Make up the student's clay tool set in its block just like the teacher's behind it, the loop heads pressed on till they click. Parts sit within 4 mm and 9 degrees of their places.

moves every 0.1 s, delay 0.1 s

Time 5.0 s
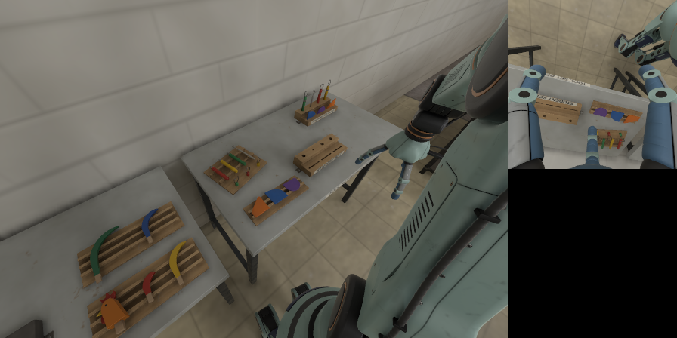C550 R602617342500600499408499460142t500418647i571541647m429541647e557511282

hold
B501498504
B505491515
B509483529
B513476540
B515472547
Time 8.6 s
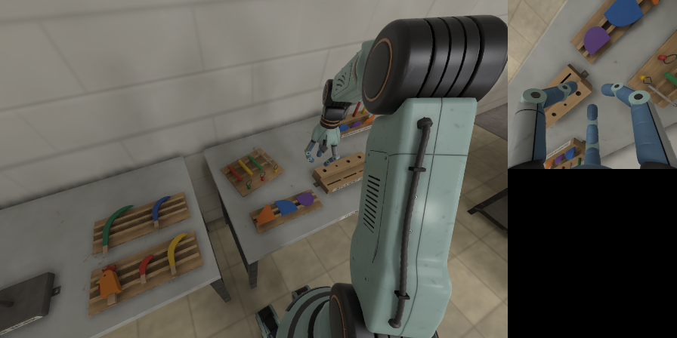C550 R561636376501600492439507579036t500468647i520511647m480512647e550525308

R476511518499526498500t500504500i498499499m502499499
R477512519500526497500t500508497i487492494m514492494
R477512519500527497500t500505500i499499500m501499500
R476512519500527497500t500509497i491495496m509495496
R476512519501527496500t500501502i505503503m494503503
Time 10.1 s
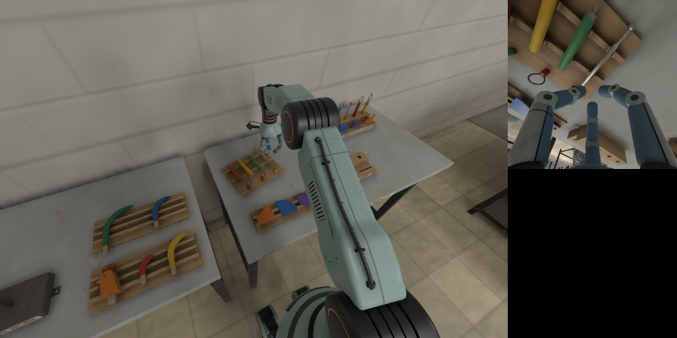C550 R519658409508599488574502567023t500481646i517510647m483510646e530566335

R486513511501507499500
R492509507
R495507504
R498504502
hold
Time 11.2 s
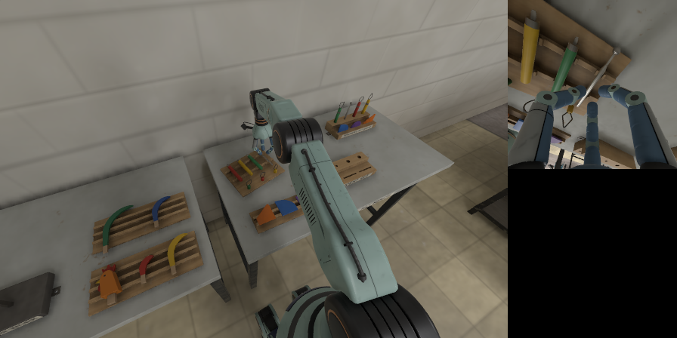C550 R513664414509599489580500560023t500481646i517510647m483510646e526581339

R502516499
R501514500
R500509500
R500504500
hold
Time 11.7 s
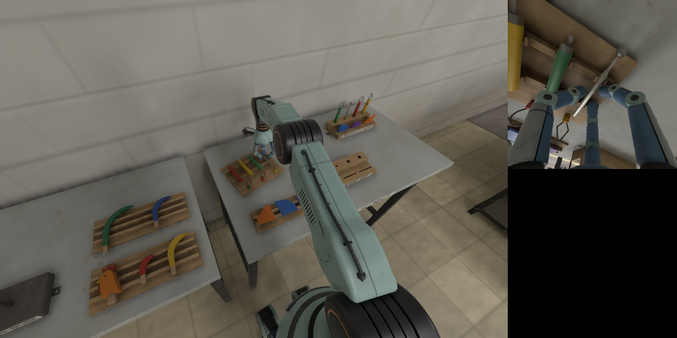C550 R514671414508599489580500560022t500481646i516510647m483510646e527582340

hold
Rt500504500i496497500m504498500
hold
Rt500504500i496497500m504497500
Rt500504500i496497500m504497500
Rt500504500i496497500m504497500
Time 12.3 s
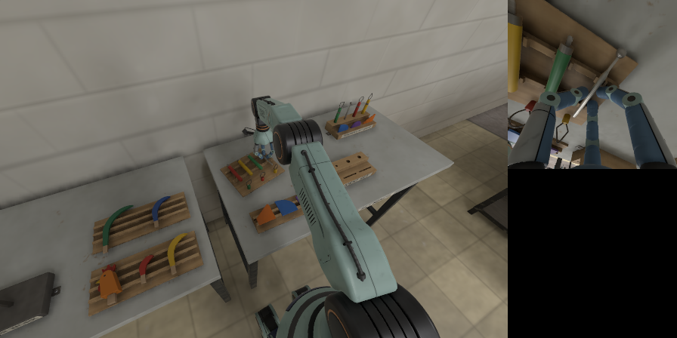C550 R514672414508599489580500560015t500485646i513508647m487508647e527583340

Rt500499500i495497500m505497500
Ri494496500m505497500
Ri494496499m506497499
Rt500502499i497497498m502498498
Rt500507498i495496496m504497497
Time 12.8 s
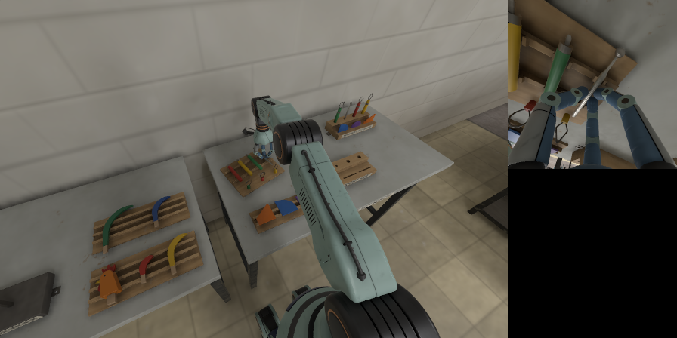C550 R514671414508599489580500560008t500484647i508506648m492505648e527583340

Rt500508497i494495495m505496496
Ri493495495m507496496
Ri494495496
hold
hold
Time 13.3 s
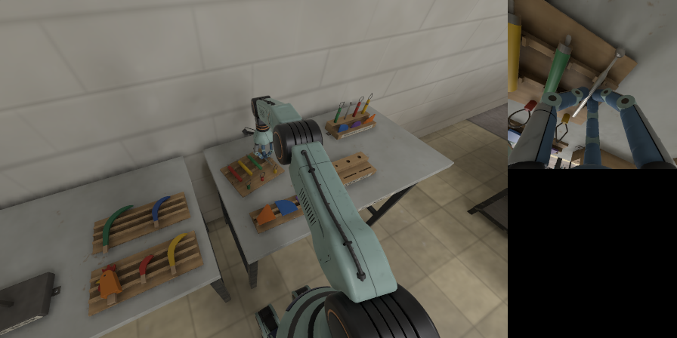C550 R514671414508599489580500560004t500485647i506505646m493504646e527583340

R503490500
R508479501501500501500
R520471502506499506500
R533469502511498510500
R542471502515498514500t500501502i497499501m502500501
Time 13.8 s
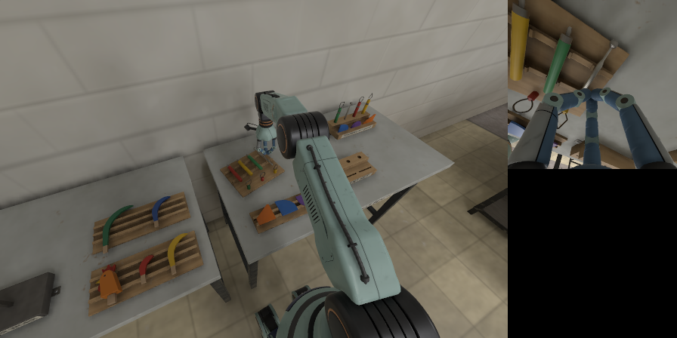C550 R518664414504600493580501560000t500490645i506503646m494502645e530573338

R530483502511499510500
Rt500503501m503499501
Rt500505500i497499499
Rt500506500
Rt500505498i493496496m507497496
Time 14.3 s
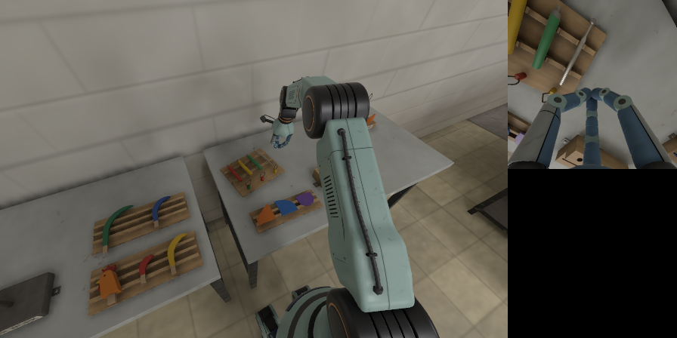C550 R529656415491599508579502562000t500491647i506503648m493503648e540556332

Ri493496496
R500500500i494496496
Rt500505497i493496496m507496496
R499500500
R491501499497500498500t500502498i497498497m503499497
R481502498494500496500t500495499i505503498m495503498
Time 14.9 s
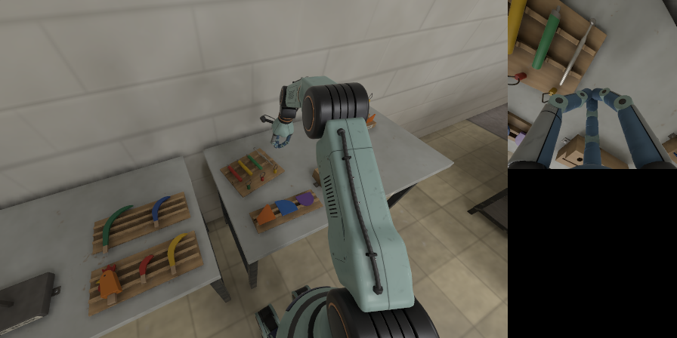C550 R529656416491599508579502562000t500492647i506503648m494503648e539556333

R473504498491500493500t500490500i510506499m490506499
R471507498488501489500t500490500i510506500m490506500
R475512498490502490500
R482515498495502493500
R490513498
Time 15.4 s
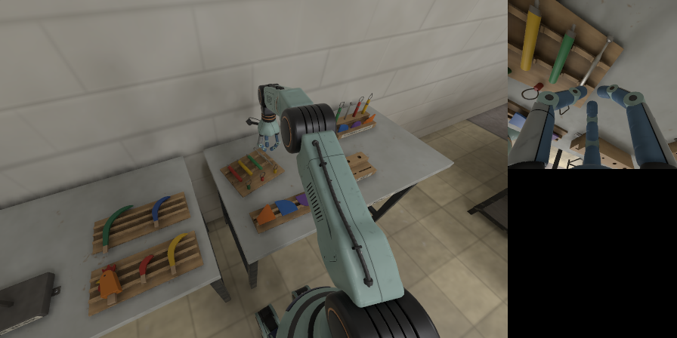C550 R517659414505599491580501560020t500481647i516509647m484509646e530572337

R496510499
R499506500
hold
hold
R500500500
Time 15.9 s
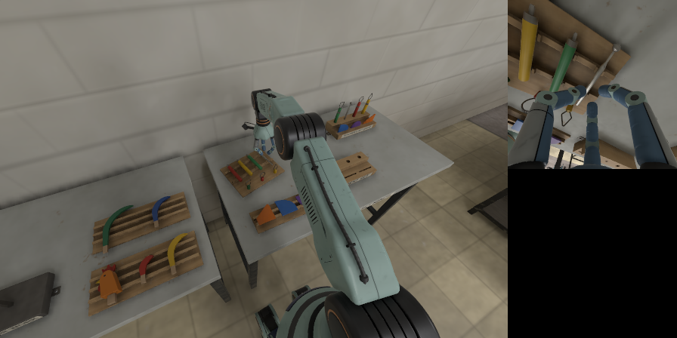C550 R514664414508599490580500560023t500481646i517510647m483509647e527577338

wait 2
R501509500
R501517499
R501518499
R500515500
R500509500
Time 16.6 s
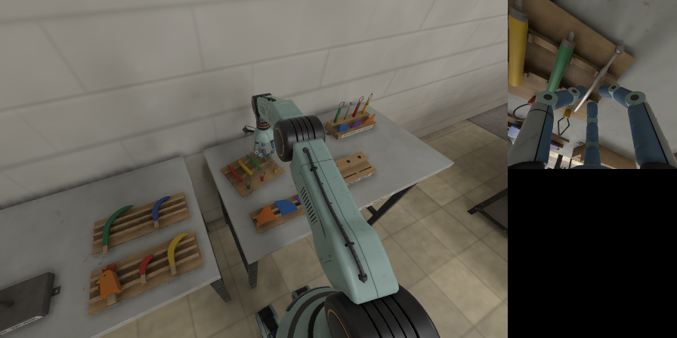C550 R514669413508599490580500560023t500481646i517510647m483509647e527580339

R500504500
hold
hold
Rt500505500i495497500m504498500
hold
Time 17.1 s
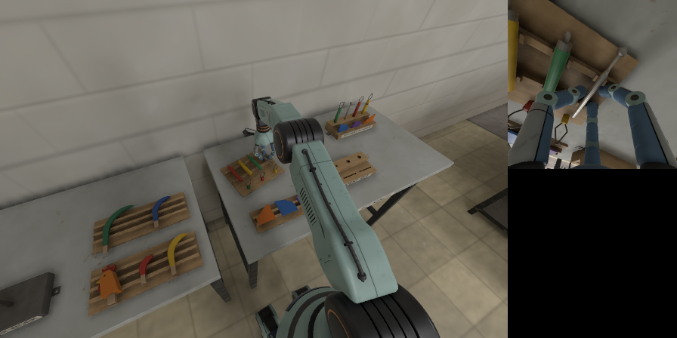C550 R514672413508599490580500560023t500481646i517510647m483509647e527581339

Rt500505500i495497500m504498500
Rt500499500i495497500m505498500
Rt500499500i499500500m505498500
Ri500500499m505497500
Rm505497500
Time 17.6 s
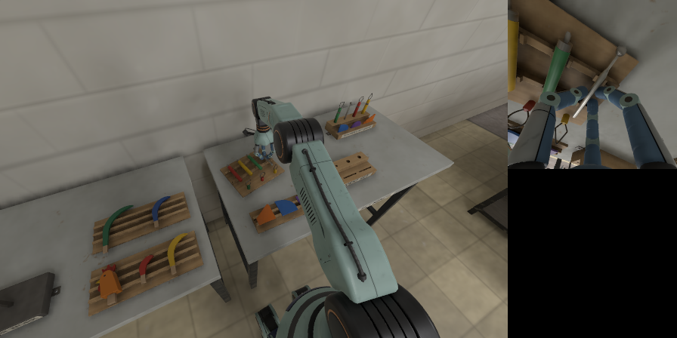C550 R514672413508599490580500560012t500483647i511507647m490507647e527581339

Rm505497500
Rt500503499i498499499m502498498
Rt500506497i494496497m505496496
Rt500507497i493496497m505495496
hold
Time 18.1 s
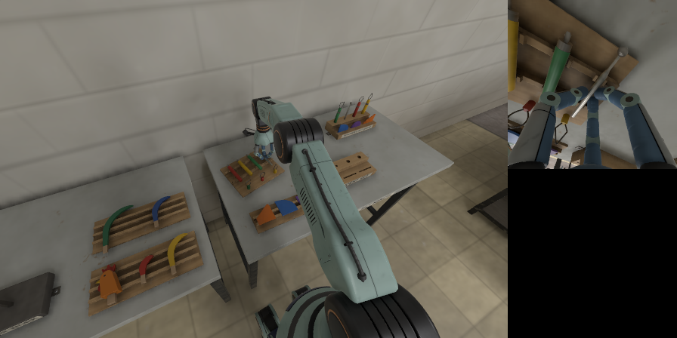C550 R514672413508599490580500560007t500484646i509506645m494505646e527581339

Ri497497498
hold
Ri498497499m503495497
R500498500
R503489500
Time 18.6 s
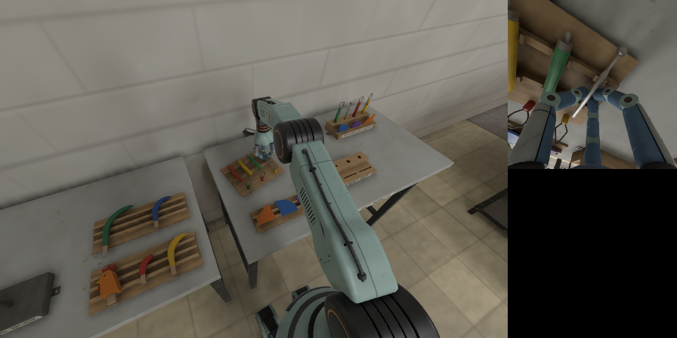C550 R514672413508599490580500560006t500484646i508505645m494505646e527581339

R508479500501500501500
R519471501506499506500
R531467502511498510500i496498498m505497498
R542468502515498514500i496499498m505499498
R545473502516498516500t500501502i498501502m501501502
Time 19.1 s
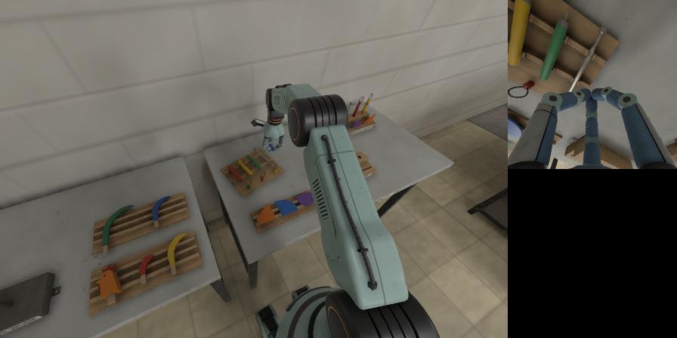C550 R524659414497600502579501561001t500489645i508503645m495502645e533564335

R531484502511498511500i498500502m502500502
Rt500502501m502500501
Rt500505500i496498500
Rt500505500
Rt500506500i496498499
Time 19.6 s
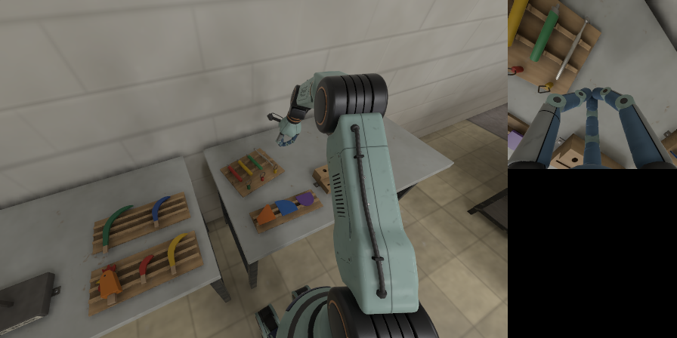C550 R534653415484598514577503563000t500491647i508504648m494503648e544550330

Rt500503498i494497497m505497497
R494502500498500499500t500501498i496498497m503498498
R485504499496499498500t500495499i503502498m497502499
R476507498491499495500t500490500i509505499m491506499
R471509499486500491500t500490499i509506499m490506499
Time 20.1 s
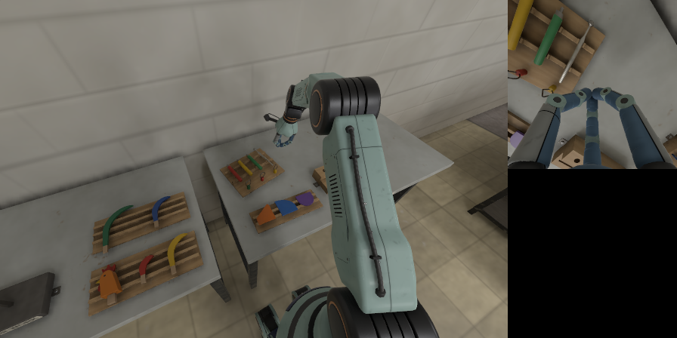C550 R530654415486599510577505564003t500489647i508504647m493504647e542552331

R470512499486501488500t500493500
R472514499489503486500
R478515498493503489500
R484516498496502493500
R491513499
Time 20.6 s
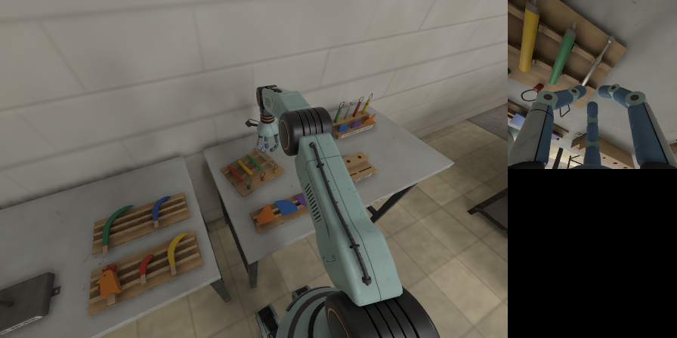C550 R517661414507599490580501560022t500480647i516510646m484510646e530573338

R496511500500500499500
R498506500
R499503500
hold
hold
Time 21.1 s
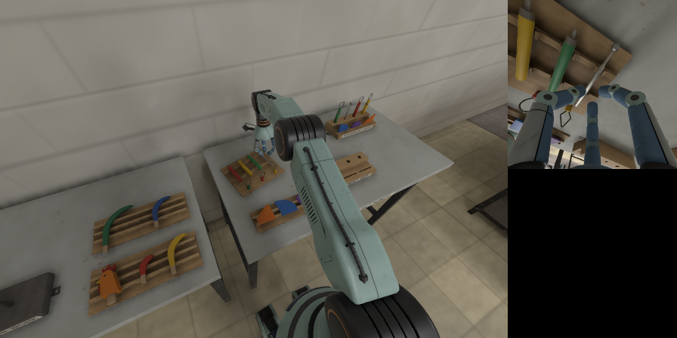C550 R515665413509599489580500560023t500480647i516510646m484510646e527578339

R500500500
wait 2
R500508499
R500515498500499500500
R500517498
R500513499
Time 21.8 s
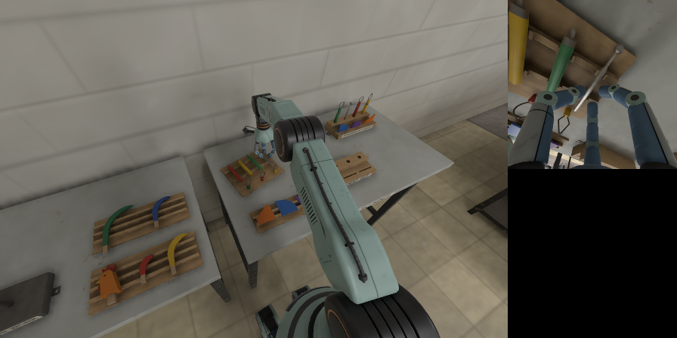C550 R515669413508599489579500561023t500480647i516510646m484510646e527579339

R500508500
R500504500
hold
hold
Rt500506499i496498500m503498500
hold
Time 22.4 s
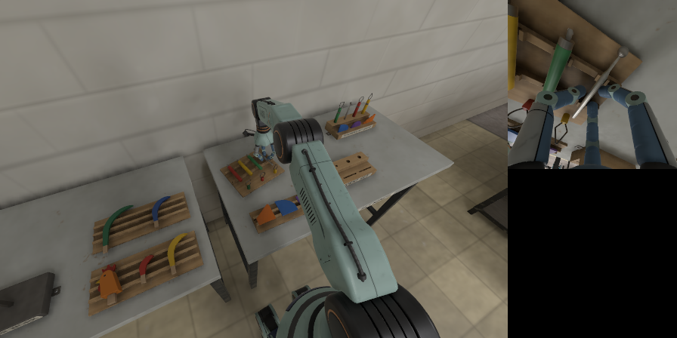C550 R515673413508599489579500561023t500480647i516510646m484510646e527581339

Rt500505500i496498500m504498500
Rt500499500i496497500m504498500
Ri496497500m504497500
Ri500499500m504497500
Rm504497500
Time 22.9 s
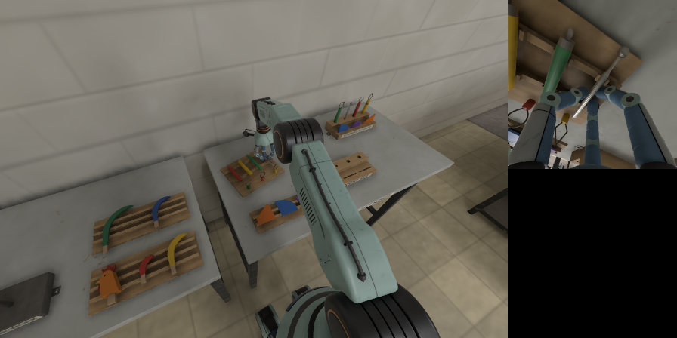C550 R515673413508599489579500561013t500483647i511507647m489507647e527581339

Ri502501500m504497500
Rt500502499i496498498m502498498
Rt500506498i491495496m506496496
hold
Ri495496498m504496497
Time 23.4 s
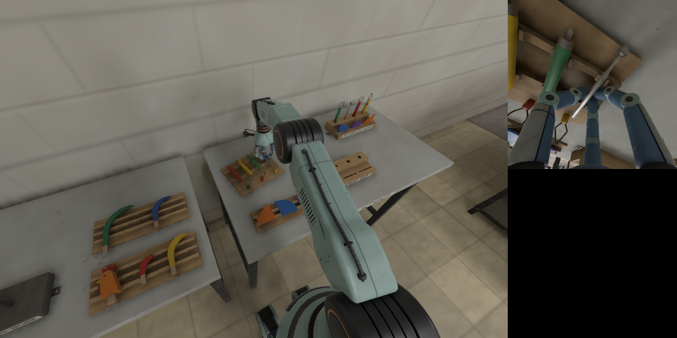C550 R515673413508599489579500561008t500483646i509506646m492505646e527581339

Rt500506498i498497499
hold
Ri498496498m503495497
hold
R500498500
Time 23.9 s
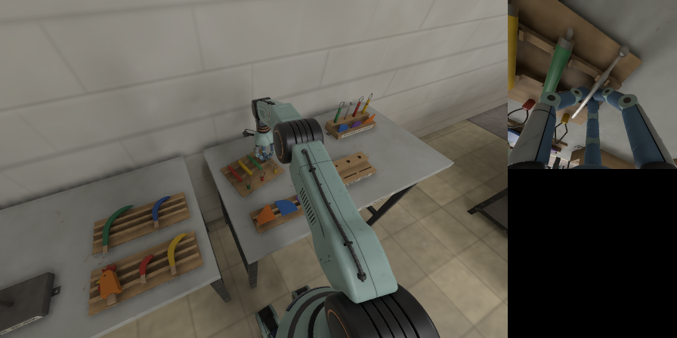C550 R515673413508599489579500561006t500484647i507505645m493505646e527581339

R500497500
R500495500
R500493500
R500491500m502495498
R500491500
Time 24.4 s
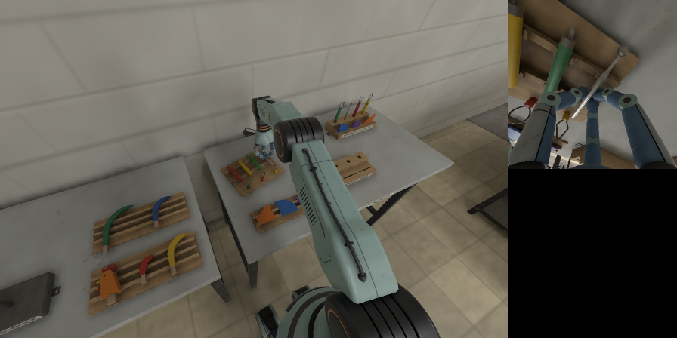C550 R515671413508599489579500561006t500484647i507505645m493505645e527580339

R500494500
Rt500506497i499496499
hold
hold
R503490500501500501500i499496499m501495499
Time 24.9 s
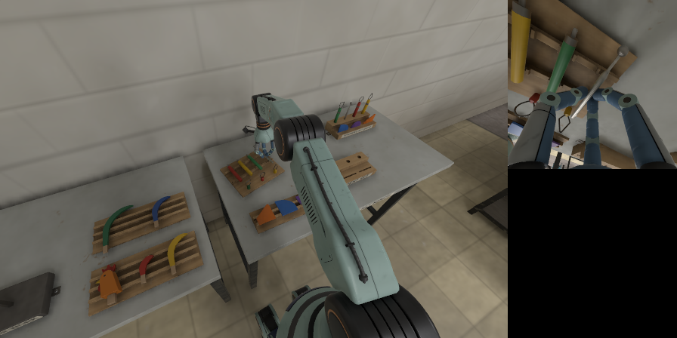C550 R515668413508599489579500561006t500484647i508505645m493504645e527578339

R508478500503500502500
R520470501507499507500
R532468501512497512500
R542471501516497515500
R547475501519497517500
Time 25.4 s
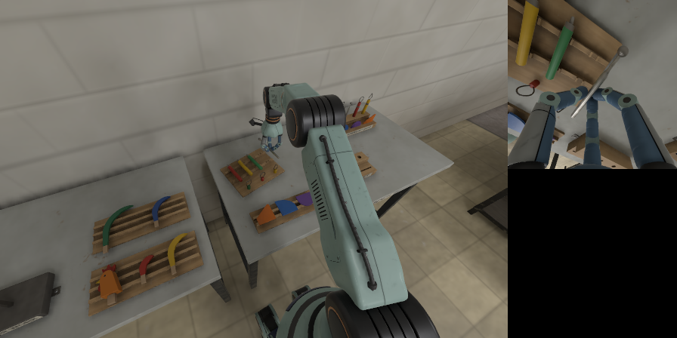C550 R522657413498600500578501562007t500484647i508505646m493504646e534560334

R544482501518497516500
R538487500516498514500
R533491500514498512500
R530492499513497511500
R529493498513497512500
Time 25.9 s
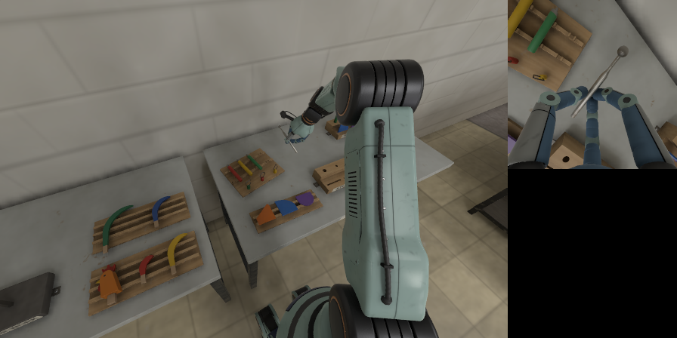C550 R543647414471591530575502566007t500484647i508505646m493504646e552542324

R530493497513498513500
R533494494514497513500
R536494492517497515500
R542493488520496518500
R548493483523496520500
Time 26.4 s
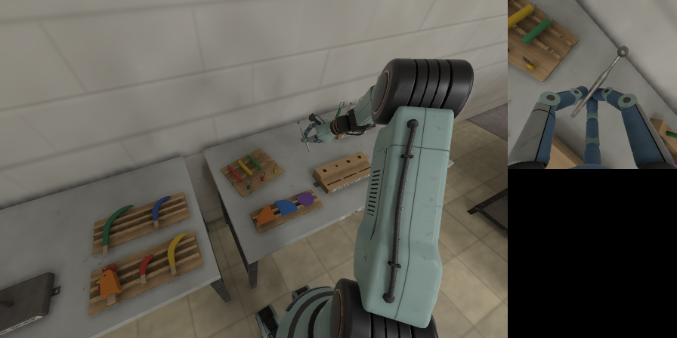C550 R560643412449570550571502570007t500484647i508505646m493504646e567541321

R552495476524496521500
R551498471524496521500
R546502470521496519500
R540506472517497515500
R530511478512497511500
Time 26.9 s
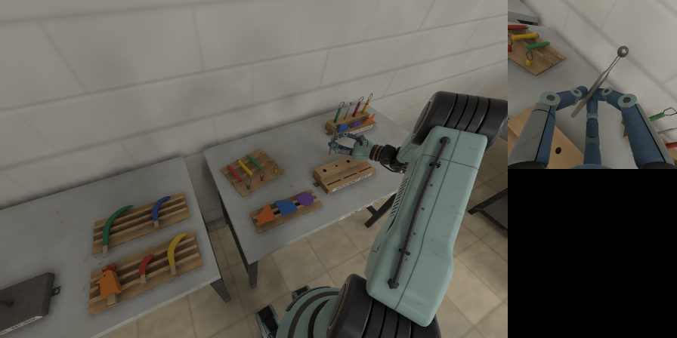C550 R586639400428522565567497575007t500484647i508505646m493504646e593557321

R520515485507498507500
R510513492503499503500
R504510497
hold
R500502500
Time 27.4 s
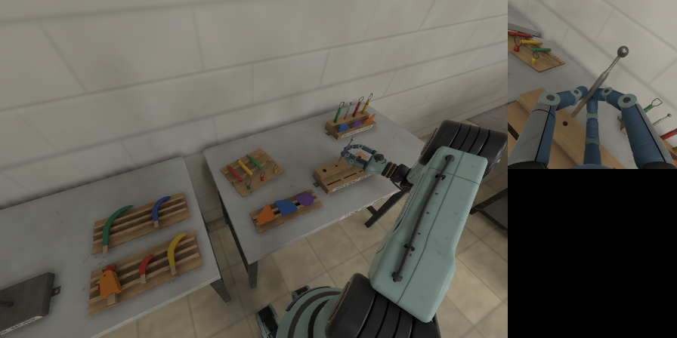C550 R596645393425506565565495576007t500484647i508505646m493504646e604570320

hold
R499501500
hold
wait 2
R500501500
R500503500499500499500
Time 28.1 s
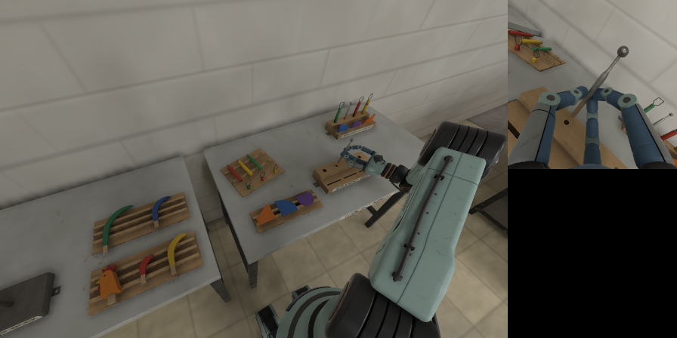C550 R596645393425506565565495576007t500484647i508505646m493504646e604571320

R499505500497500499500
R499505501497500499500
R499505501498500499500
R499505500498500499500
R499506500497500499500
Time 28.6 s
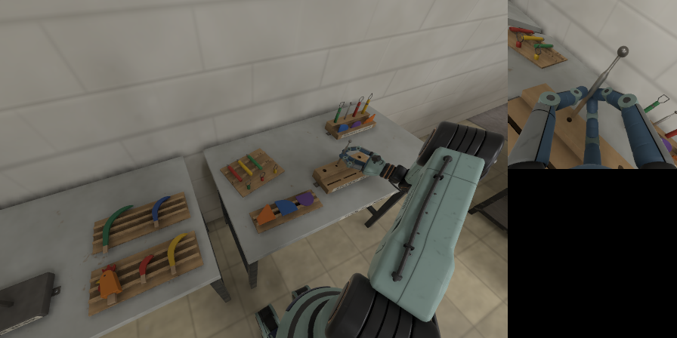C550 R596648393425510565565497576007t500484647i508505646m493504646e604571320

R499505500497500499500
R500504500
R500504500
R500504500
R500503500
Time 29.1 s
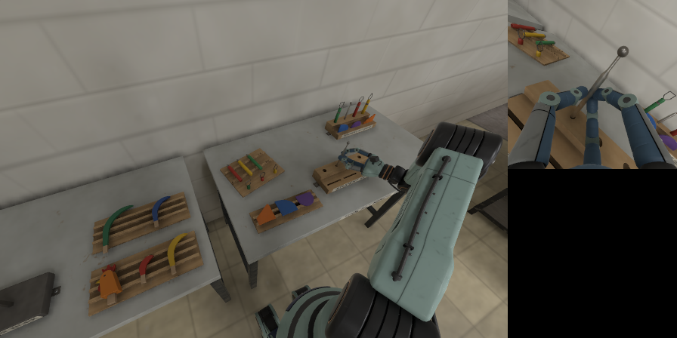C550 R595651393425513565565498576007t500484647i508505646m493504646e604571321

R500503500
R500504500
R500504500
R500504500
R500504500
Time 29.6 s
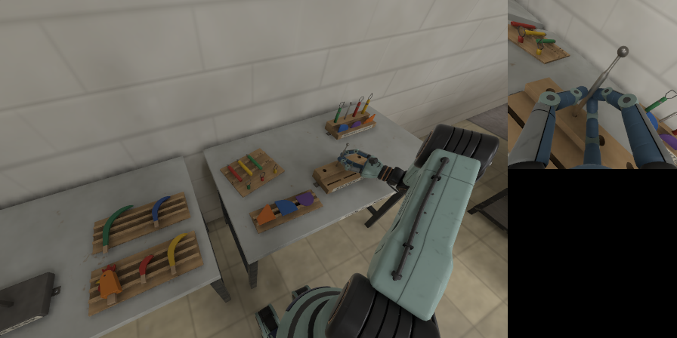C550 R595653393425512565565498576007t500484647i508505646m493504646e604573321

R500505500
R500505500499500498500
R500505500495500494500
R500504500491500490500
R499504501491500489500
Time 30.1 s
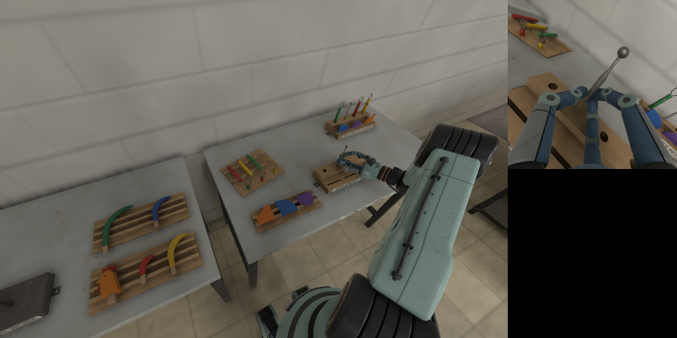C550 R595656393426520564565498576006t500484647i508504645m493504646e604573321

R499504501492500491500
R500505500492500492500
R500505500493500492500
R500504500493500492500
R500502500495500494500
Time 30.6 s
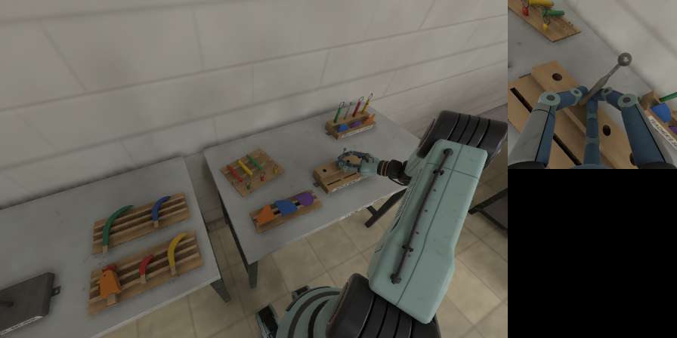C550 R595659393431541559565498576006t500484647i508504645m493504646e600564321

hold
R500500500499500499500
hold
hold
Rt500504499i500498500m501498499
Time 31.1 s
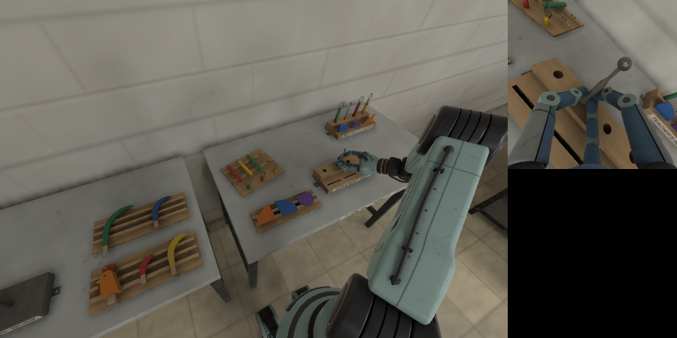C550 R595659393433546558564498576006t500484647i508504645m493504646e598562320

Rt500501500i500499500m500499500
Rt500498500i502501500m498501500
Rt500496500i504502500m496502500
Rt500495499i508504500m491505500
Ri507504500
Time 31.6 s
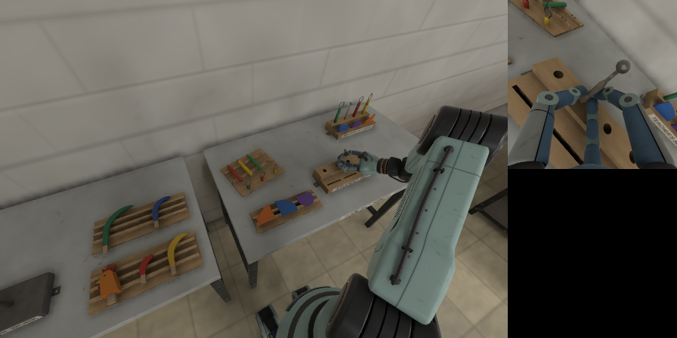C550 R595659393433546558564499576012t500480647i510506646m490506646e598562320

Rt500501500i505503501
hold
R503496497i501501501
R508489491
R506480483497500498500t500494500i506504500m494503500
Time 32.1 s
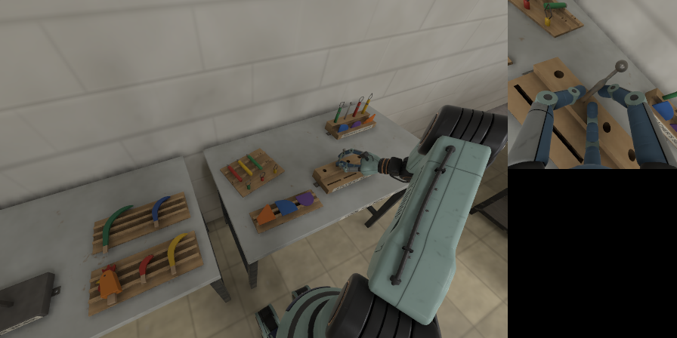C550 R596658392433546558565499576022t500480647i516509647m483510646e598561320

R494472475491500495500
R476474477485500493500
R456483488482500491500
R443493500479500490500
R440498507478500489500
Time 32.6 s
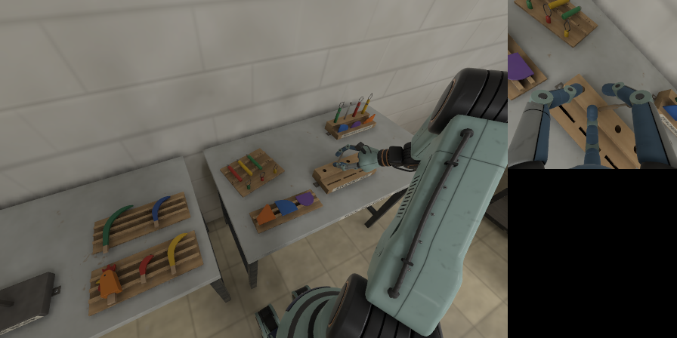C550 R584648383440565546565508575035t500474647i522513647m478513646e587542314

R443500511478500489500
R448501512480500490500
R452501513481501491500
R453502513481501491500
R453503514482501491500
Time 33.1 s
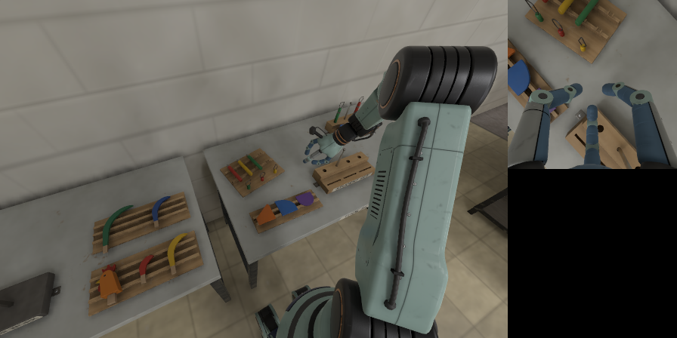C550 R556649388455588515569523569035t500474647i522513647m477513646e563535317

R450505516481501491500
R447505519481501492500
R445507523482501492500
R445509526486500493500
R448510528492500496500
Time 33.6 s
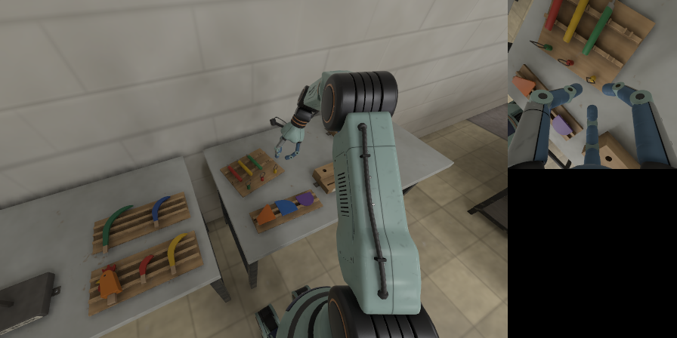C550 R528652397470594484574533558035t500474647i522513647m477513646e547549329

R451511530497501499500
R457514529
R464517524
R473519516
R482517509
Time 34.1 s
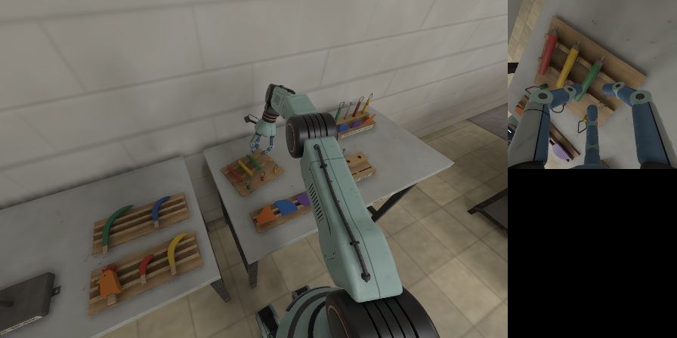C550 R505660411473594479575534556035t500474647i522513647m477513646e534578340

R491512504
R496507501
R499503500
hold
hold
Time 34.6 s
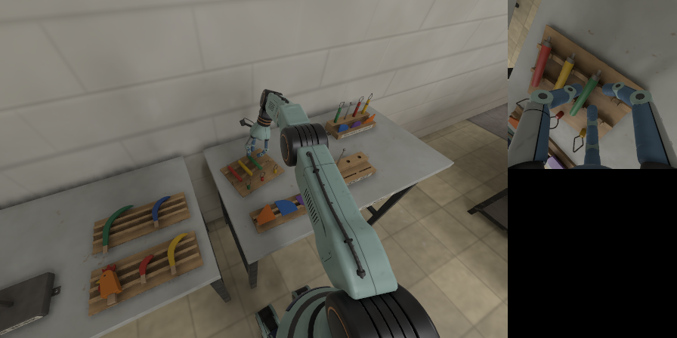C550 R501665412473594480575534556035t500474647i522513647m477513646e532586341

hold
hold
R498508499
R495515498
R495516498
R496512498
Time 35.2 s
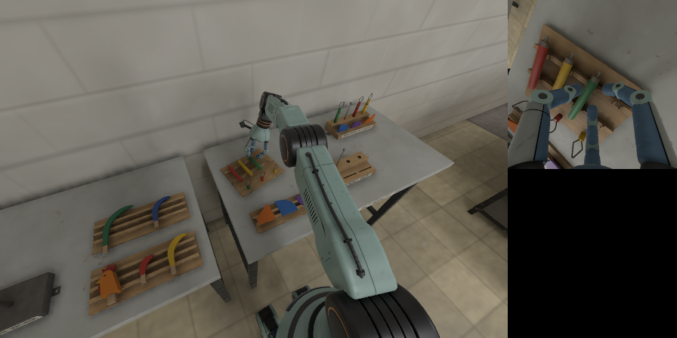C550 R500668412473594480575534556035t500474647i522513647m477513646e531588341

R497507498
R499503499
R500501500
hold
Rt500506500i496498500m504498500
hold
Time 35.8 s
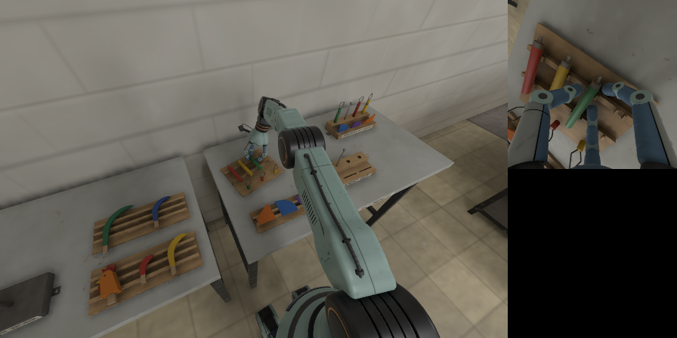C550 R499671411473594480575534556035t500474647i522513647m477513646e531589341

Rt500506500i496497500
Rt500504500i496497500m504498500
Ri496498500m504498500
Rt500501500
Rt500504498i496498498m502498499
